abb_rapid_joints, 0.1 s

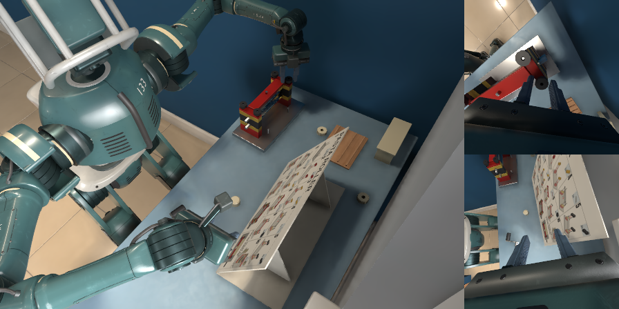R joints 101 45 -86 97 -57 75 -39, 458 -91 278, -7 57 -82, 100 5 -5, 50. L joints 94 109 -92 114 -90 93 136, 270 521 143, 0 0 -100, 76 65 0, 31. Torso joints 329. Base. Camera 695 -306 950, -39 46 -80, 81 58 -7
T_ROB_R: MoveAbsJ [101.1,44.6,-86.1,96.7,-56.7,75.3,-39.3], vmax, fine, tool0;
T_ROB_R: g_MoveTo 50.3;
T_ROB_L: MoveAbsJ [94.0,108.5,-91.6,113.9,-90.2,92.7,135.9], vmax, fine, tool0;
T_ROB_L: g_MoveTo 31.4;
Set_torso [329.1];
Set_base [0.0,0.0,0.0];

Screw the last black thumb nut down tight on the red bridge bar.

T_ROB_L: MoveAbsJ [92.9,108.5,-90.8,113.9,-89.9,92.4,160.9], vmax, fine, tool0;
T_ROB_L: g_MoveTo 13.4;
Set_base [-0.1,-0.2,0.0];
